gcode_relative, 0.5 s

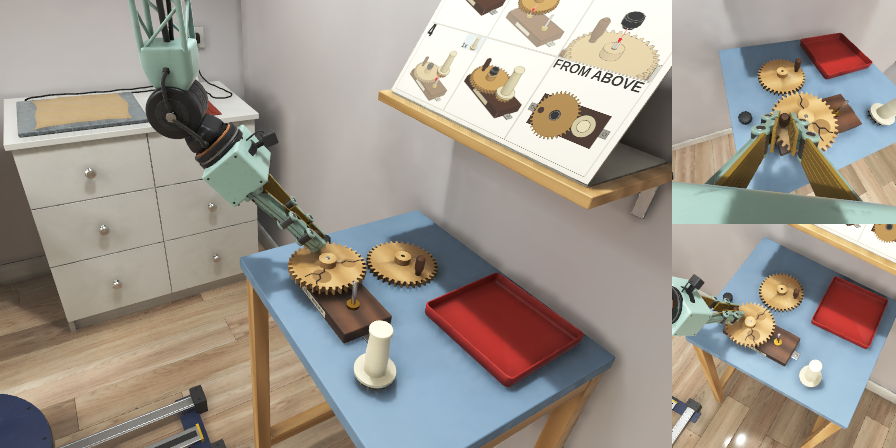R 819 -286 85, 60 -29 -74, -44 -90 -1, 17. Camera 448 -948 594, 46 71 -53, 86 -50 6

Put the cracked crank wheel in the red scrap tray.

G91 G1 X-0.4 Y0.2 Z48.9 A0.0 B0.0 C0.0 S9.6
